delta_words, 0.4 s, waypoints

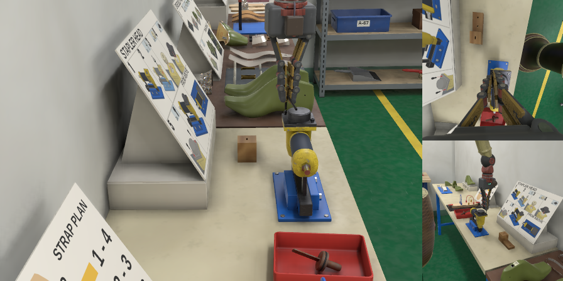R 144 357 1091, -2 100 1, 100 2 9, 3. Base. Camera 1355, -1 39 92, 100 3 0

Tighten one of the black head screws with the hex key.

R down 3 close 3 B500500500
